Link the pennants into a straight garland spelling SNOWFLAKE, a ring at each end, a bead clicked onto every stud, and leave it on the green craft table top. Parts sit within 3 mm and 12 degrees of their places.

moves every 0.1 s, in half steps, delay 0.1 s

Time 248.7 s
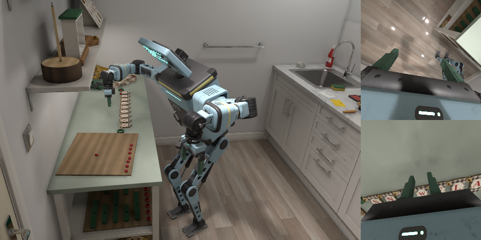C528 R381730729500600501482500598033e425679795 L521695510500600500444500583110e581644558

R513502376e434514423
R521500376e436512413
R527498377e442516408
R537500379e450516408
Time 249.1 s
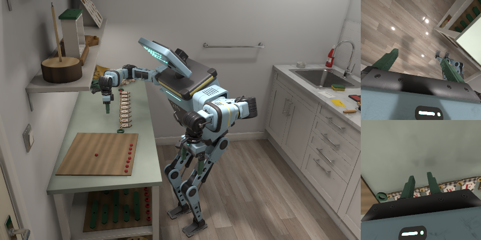C528 R385730702500600500482500598033e410683778 L521694510500600500444500583110e581644558

R546502383e457512405
R557500388
R567500392
R570500395
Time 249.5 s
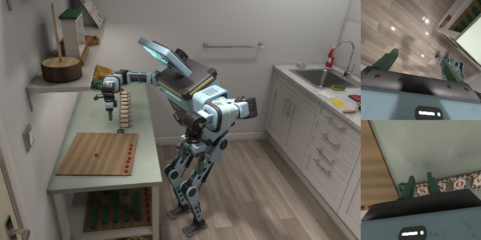C528 R396730678500600500482500598033e401686757 L521694510500600500444500583110e581644558

R570500395
R570500395e491504391
R570500395e498498387
R570500395e507500384
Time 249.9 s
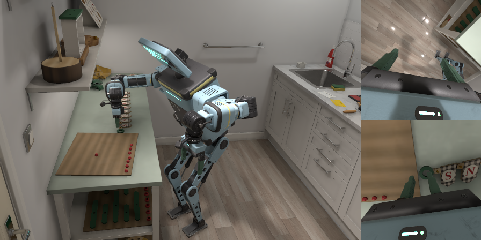C528 R412730656500600500482500598033e398688734 L521694510500600500444500583110e581644558

R572500396e515502384
R572500396e525500385
R569500397e532498388
R561504408
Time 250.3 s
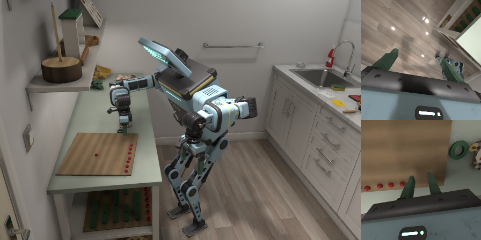C528 R428730634500600501482499598033e402688709 L521694510500600500444500583110e581644558

R550512426
R529520455
R513524480
R503518497
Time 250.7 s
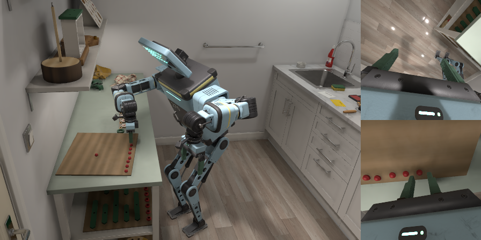C528 R437733621500600501482499598033e409689692 L521695510500600500444500583110e581644558

hold
R500500500
hold
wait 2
R498512500
